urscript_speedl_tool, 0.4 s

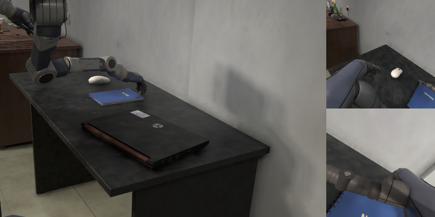R -98 568 1746, 17 95 27, 82 -29 50, 37, tips 120 5 50, 21 57 125, 4 56 125, -12 57 122, -27 70 109. L -517 295 1697, 71 71 0, 7 -6 -100, 96, tips 15 12 123, 21 -106 124, 4 -106 125, -13 -107 122, -28 -104 102. Camera 582, 2 34 94, 100 -5 0

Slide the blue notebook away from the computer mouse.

speedl(in_tool([0.021, -0.151, -0.043, 0.32, -0.01, 0.04]), a=5) # right
rq_move(164) # right
set_thumb([0.000, 0.000, 0.000]) # right
set_index([0.000, -0.003, 0.000]) # right
set_middle([0.000, 0.000, 0.000]) # right
set_ring([-0.002, 0.001, 0.000]) # right
set_little([0.000, 0.000, 0.000]) # right
speedl(in_tool([0.000, 0.000, 0.000, 0.00, 0.00, 0.00]), a=5) # left
rq_move(0) # left
set_thumb([0.000, 0.000, 0.000]) # left
set_index([0.000, 0.000, 0.000]) # left
set_middle([0.000, 0.000, 0.000]) # left
set_ring([0.000, 0.000, 0.000]) # left
set_little([0.000, 0.000, 0.000]) # left
